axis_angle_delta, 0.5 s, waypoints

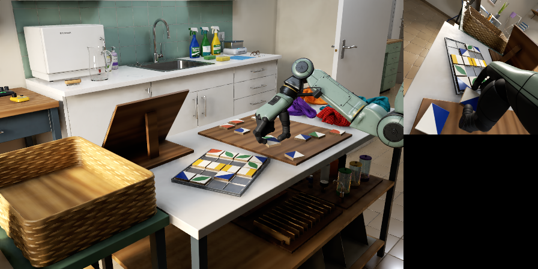R 474 238 57, 1 -1 -100, 18 98 -1, 26, tips 22 25 129, 22 86 131, 8 54 76, -13 52 68. Base. Camera -402 1028 488, 82 -48 -32, -51 -86 -2

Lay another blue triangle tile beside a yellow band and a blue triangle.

position: -7.8 16.2 -0.1; rotation: 0.02 0.02 1.00 33.0; gripper: 1.0; thumb: 0.1 0.6 -0.2; index: 0.1 -0.8 -0.2; middle: 0.0 -0.1 0.0; ring: 0.0 0.0 0.0
base: 0.0 0.0 0.0
